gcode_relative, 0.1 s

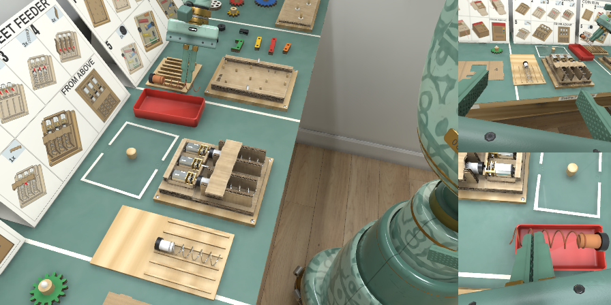R 445 -465 918, 33 45 -83, 91 -37 16, 1. L 333 163 1036, 61 -75 -24, -79 -61 -10, 110. Base. Camera 611 238 1459, -24 -62 -75, -94 35 2

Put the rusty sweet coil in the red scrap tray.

T1 G91 G1 X1.4 Y-4.1 Z-13.5 A0.4 B-0.3 C0.0 S0.0
